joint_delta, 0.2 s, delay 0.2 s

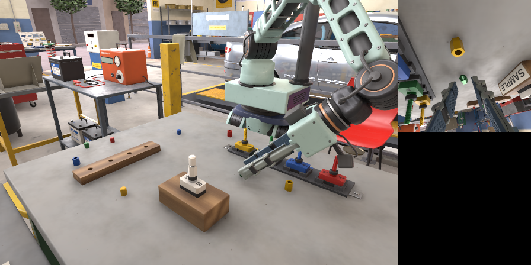R joints -49 55 1 75 -38 80 -41, 485 268 912, 22 -67 -70, 95 31 0, 34. Torso joints 359. Base. Camera 917 512 1201, -67 -63 -39, -68 73 -1

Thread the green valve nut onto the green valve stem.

R500506500500500494504500 B500500500
